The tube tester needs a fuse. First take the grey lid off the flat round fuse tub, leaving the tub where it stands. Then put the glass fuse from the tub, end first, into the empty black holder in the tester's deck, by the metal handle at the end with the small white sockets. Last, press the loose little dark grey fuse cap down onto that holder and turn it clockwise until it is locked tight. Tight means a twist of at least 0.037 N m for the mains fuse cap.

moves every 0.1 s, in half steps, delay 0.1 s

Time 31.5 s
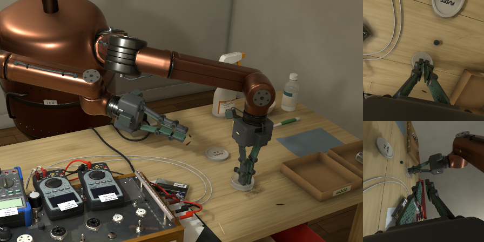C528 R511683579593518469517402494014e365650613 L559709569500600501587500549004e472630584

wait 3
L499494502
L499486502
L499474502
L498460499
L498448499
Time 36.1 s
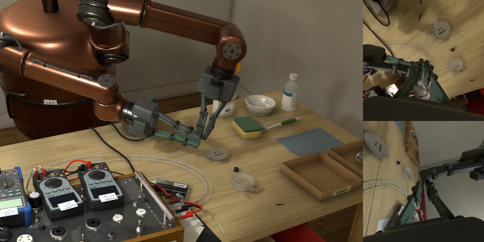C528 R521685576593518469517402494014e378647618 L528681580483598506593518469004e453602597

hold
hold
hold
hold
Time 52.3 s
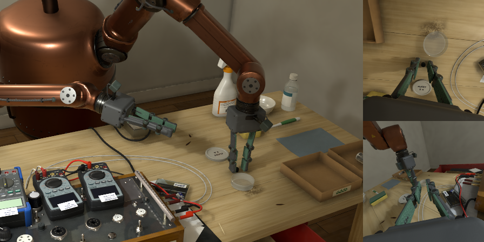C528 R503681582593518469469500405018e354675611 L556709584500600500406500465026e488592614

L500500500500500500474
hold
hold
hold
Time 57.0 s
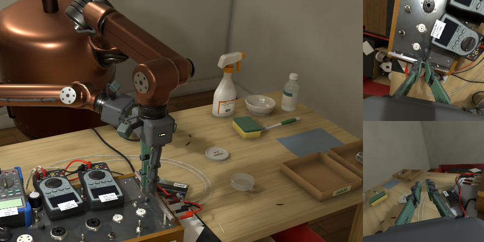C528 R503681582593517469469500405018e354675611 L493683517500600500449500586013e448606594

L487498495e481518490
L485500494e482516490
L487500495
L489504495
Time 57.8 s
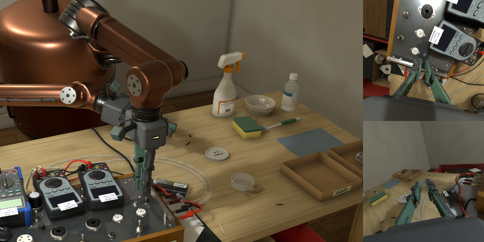C528 R503681582593517469469500405018e354675611 L490684516500600500449500586013e444610593

L499514502
L500512500
L500512500
L500510500
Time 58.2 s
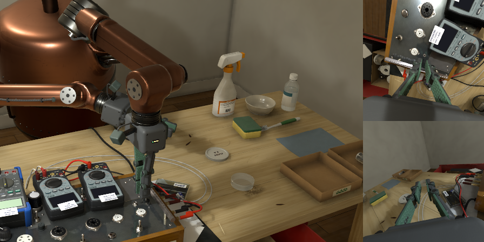C528 R503681582593517469469500405018e354675611 L490687516500600500449500586013e444610592

L499508502
L499506502
L499504502
L499504502
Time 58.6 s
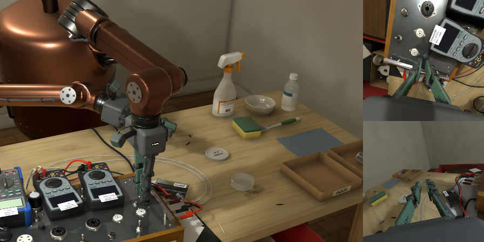C528 R503681582593517469469500405018e354675611 L490688516500600500449500586013e443611592

L499506502
hold
L500508500
L500500500
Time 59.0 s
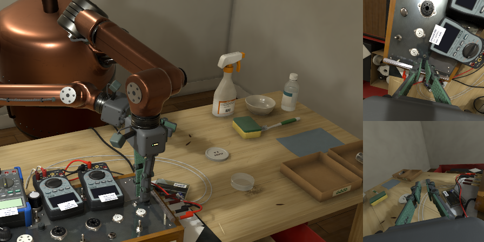C528 R502681582593517469469500405018e354675611 L490688516500600500449501586013e443611592

hold
hold
hold
hold
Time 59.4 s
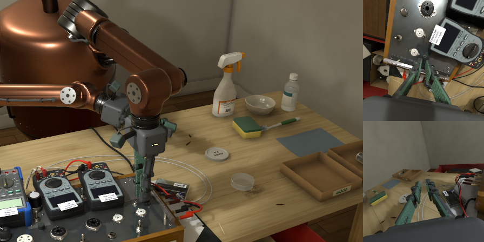C528 R502682582593517469469500405018e354675611 L490688516500600500449500586013e443611592

hold
L499498502
hold
L497496501
hold
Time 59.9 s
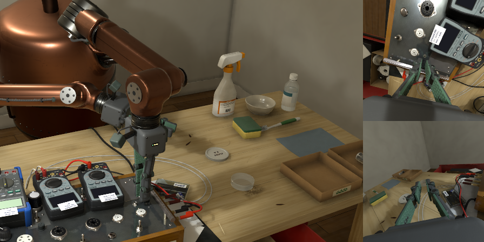C528 R503681582593517469469500405018e354675611 L490688516500600500449500586013e443611592

hold
L498498499
L498502499
L498504499
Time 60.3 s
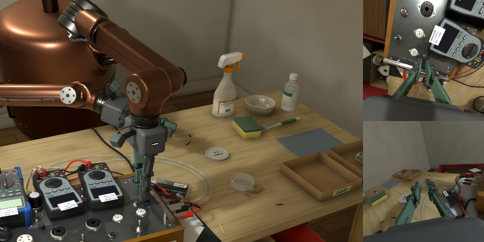C528 R503681582593517469469500405018e354675611 L490688516500600500449500586013e443611592

L499506502
L499506502
L499508502
L500510500
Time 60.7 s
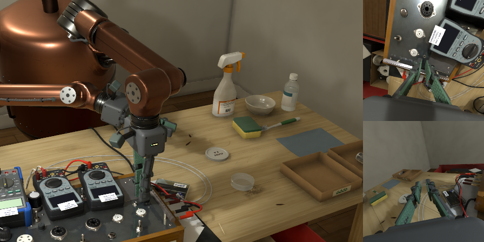C528 R502681582593517469469500405018e354675611 L490688516500600500449501586013e443611592

L500500500
hold
hold
hold
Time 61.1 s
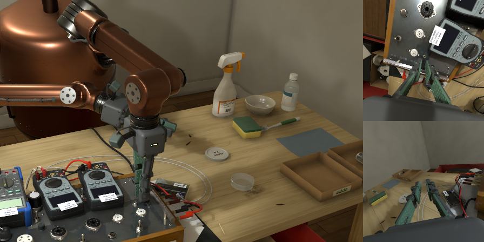C528 R502682582593517469469500405018e354675611 L490688516500600500449500586013e443611592

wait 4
L499502502
hold
L500502500
hold
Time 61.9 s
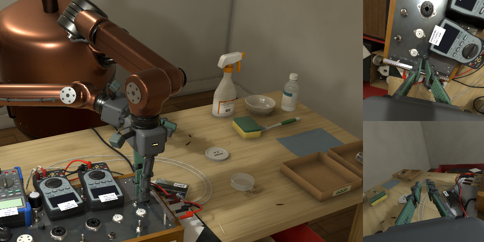C528 R503681582593517469469500405018e354675611 L490688516500600500449500586013e443611592

L501502498
L498502499
hold
L497502503
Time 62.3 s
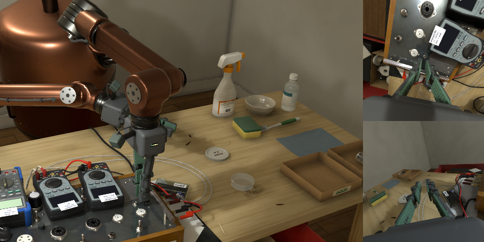C528 R502681582593517469469500405018e354675611 L490688516500600500449500586013e443611592

hold
L498502504
L500502504
L503502503
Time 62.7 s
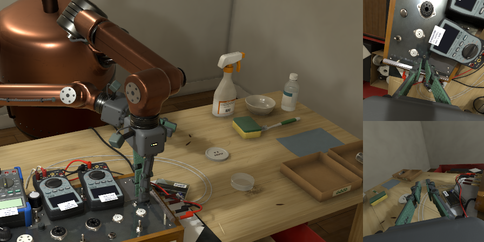C528 R503681582593517469469500405018e354675611 L489688516500600500449501586013e443611592

L504502502
L503502499
L503502497
L502502496
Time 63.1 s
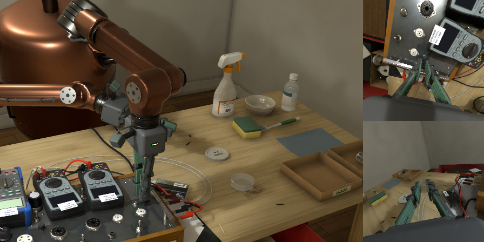C528 R502681582593517469469500405018e354675611 L490688516500600500449500586013e443611592

hold
L499504497
hold
L497502497
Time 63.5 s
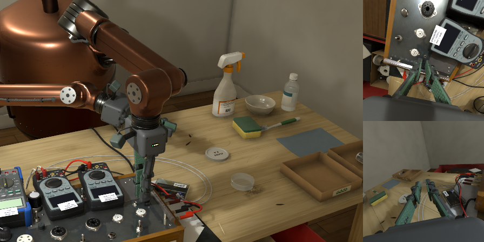C528 R502681582593517469469500405018e354675611 L490688515500600500449500586013e444611592

L494502498
hold
L496502500
L497502503
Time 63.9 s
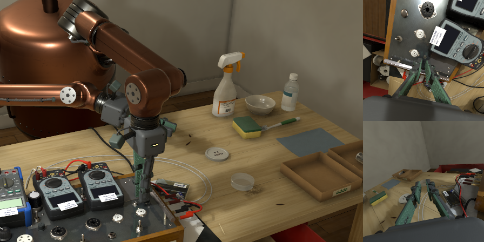C528 R503681582593517469469500405018e354675611 L490688515500600500449500586013e443612591

L495502502
L494502504
hold
L496502505
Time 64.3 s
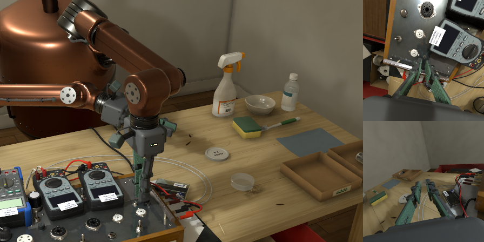C528 R503681582593517469469500405018e354675611 L489688516501600500449501586013e443611592

hold
L500502504
hold
L503502503
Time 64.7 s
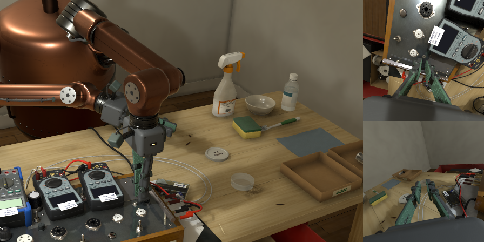C528 R503681582593517469469500405018e354675611 L489688516501600500449501586013e442611592

L504502502
L506502500
hold
L507502499
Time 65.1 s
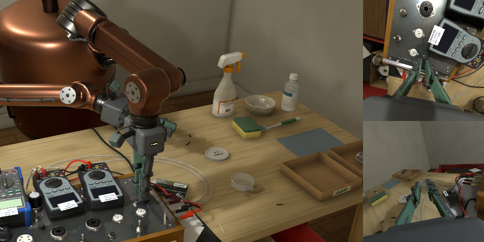C528 R502681582593517469469500405018e354675611 L489688516500600500449500586013e443611592

L503502499
L501502498
L500502496
hold
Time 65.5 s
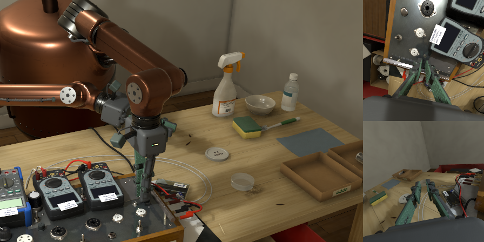C528 R503681582593517469469500405018e354675611 L490688516500600500449500586013e443611592

L499504497
L497502497
hold
L494502498
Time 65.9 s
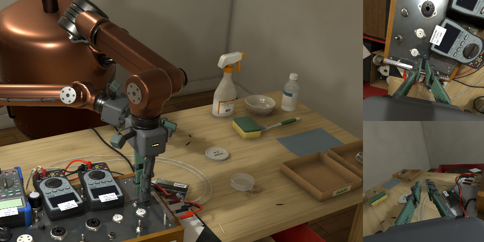C528 R503681582593517469469500405018e354675611 L490688515500600500449500586012e444611591

hold
L496502500
hold
L498502504
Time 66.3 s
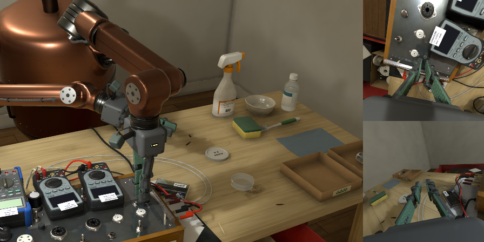C528 R503681582593517469469500405018e354675611 L489688515500600500449500586013e443612591

L498502506
hold
L499502502
L502502501
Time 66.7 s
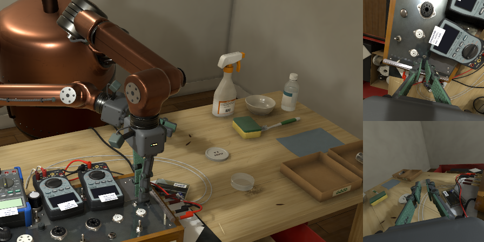C528 R502681582593517469469500405018e354675611 L489688516500600500449500586013e443611592

hold
L502502501499502502500
L502502501499504502500
L502502501500502500500
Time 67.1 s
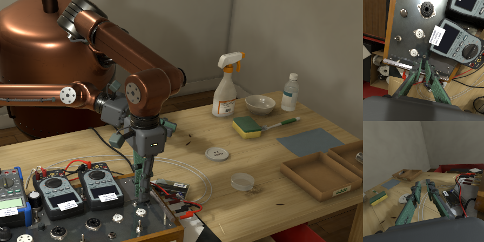C528 R502681582593517469469500405018e354675611 L489688516500600500449500586013e443611592

L500504500500496500500
L500502500500492500500
L497502501500494500500
L500502500500502500500
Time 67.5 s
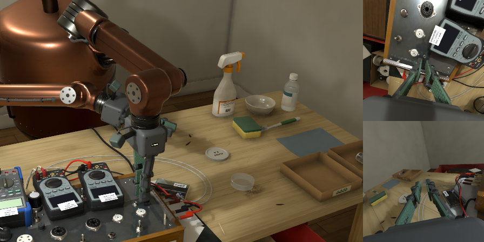C528 R502681582593517469469500405018e354675611 L490688516500600500448500586013e443611592

L500504500500506500500
L499502502
L499502502500500500500
L499502502500494500500
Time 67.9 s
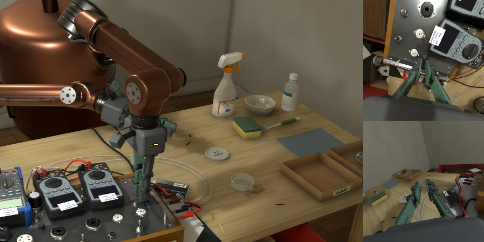C528 R502681582593517469469500405018e354675611 L490688516500600500449500586013e443611592

hold
L500504500500500500500
L499502502500506500500
hold
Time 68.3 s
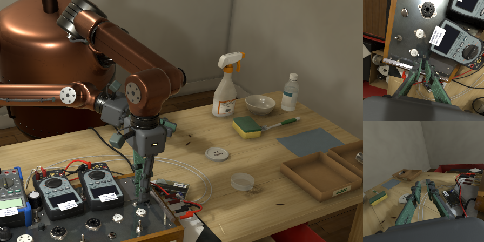C528 R503681582593517469469500405018e354675611 L489688516500600500447501585013e443611592

L501502503500502500500
L503502503500494500500
L501504503
L502502501502498501500
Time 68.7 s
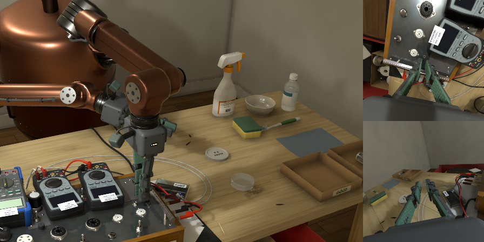C528 R502681582593517469469500405018e354675611 L489688516500600500449501586013e443611592

L500502500502504501500
L502502501502506501500
L503504499499502502500
L501502498499496502500
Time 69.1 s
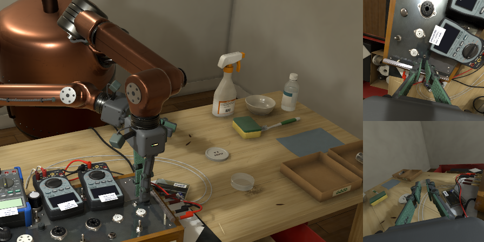C528 R502681582593517469469500405018e354675611 L490688516500600500449500586013e443611592

hold
L498502499
L498502499500504500500
hold
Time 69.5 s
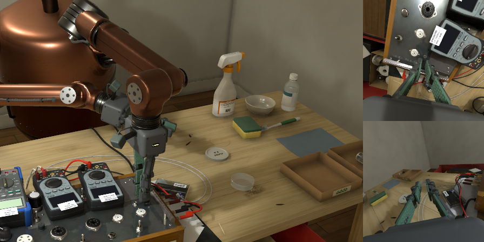C528 R502681582593517469469500405018e354675611 L490688515500600500448500585013e444612591

L497502501
L497502501500498500500
L497502501500494500500
L498502504
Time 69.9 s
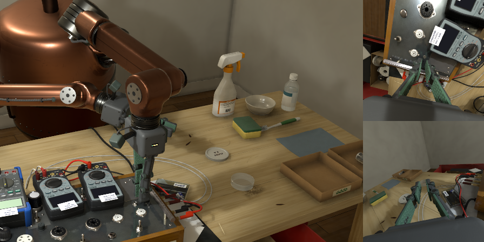C528 R502681582593517469469500405018e354675611 L489688516500600500449500586013e444611592

L498502504500500500500
L500502504500506500500
hold
L504502502500500500500
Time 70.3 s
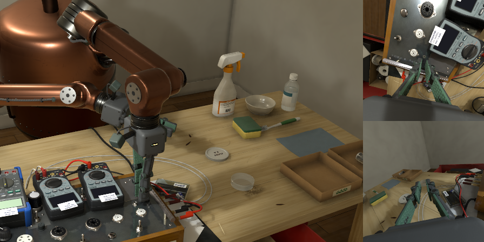C528 R502681582593517469469500405018e354675611 L489688516500600500448500586013e443611592

L504502502500494500500
hold
L504502502500500500500
L503502499500506500500
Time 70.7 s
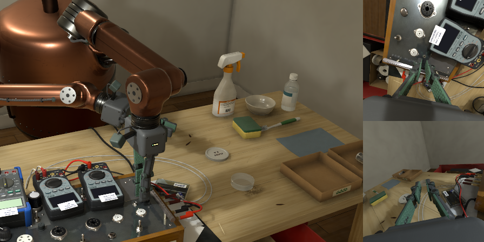C528 R502681582593517469469500405018e354675611 L490688516500600500448500585013e443611592

hold
L501504498500502500500
L501502498500496500500
L499502497500494500500
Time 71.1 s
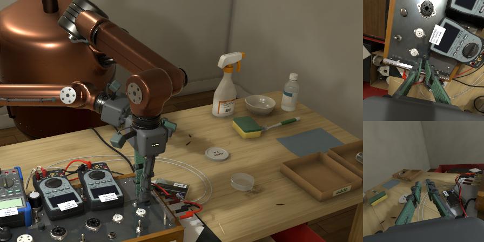C528 R502681582593517469469500405018e354675611 L490688516500600500449500586013e444611592

L499502497500498500500
L499502497500504500500
L499502497
L498502499
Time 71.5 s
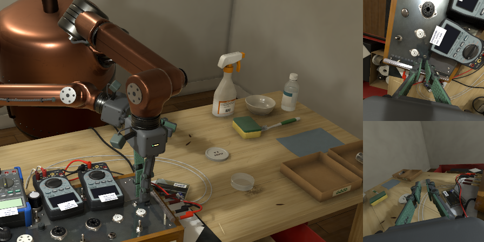C528 R502681582593517469469500405018e354675611 L490688515500600500448500586013e444612591

L497502501498496499500
L497502501498494499500
L497502501
L497502501500502500500
